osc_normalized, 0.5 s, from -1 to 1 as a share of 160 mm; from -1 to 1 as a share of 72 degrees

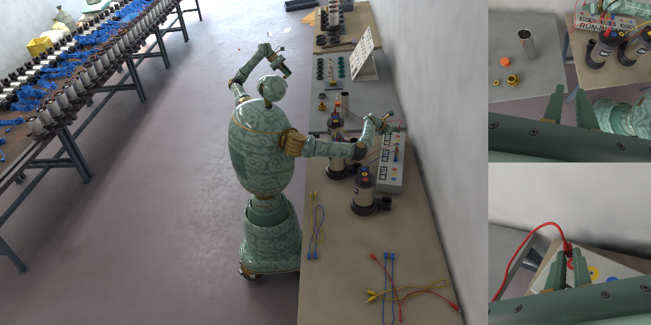R 770 -240 112, 81 -14 -57, -16 -99 1, 12. L 450 338 388, 37 -59 -72, -84 -54 1, 19. Base. Camera -678 -1521 1428, 29 74 -61, 87 -47 -17

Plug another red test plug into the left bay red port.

[-0.018, 0.015, -0.098, 0.000, 0.000, 0.000, 1.00, 0.000, 0.000, 0.000, 0.000, 0.000, 0.000, 0.65, 0.000, 0.000, 0.000]
